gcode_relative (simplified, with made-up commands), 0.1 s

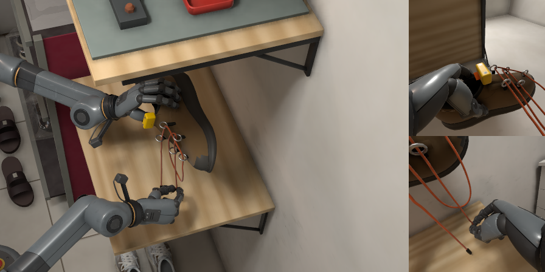R 643 -165 83, 50 68 -54, 78 -62 -6, 0, tips 26 46 120, 25 64 127, 6 45 63, -14 42 56. L 675 -60 275, 86 -49 -17, -18 3 -98, 58, tips 17 -9 124, 27 -81 125, 6 -85 125, -16 -88 121. Camera 324 -1005 1558, 25 53 -81, 93 -36 5

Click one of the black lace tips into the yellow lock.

T2 G91 G1 X0.0 Y0.0 Z0.0 A0.0 B0.0 C0.0 S42.7
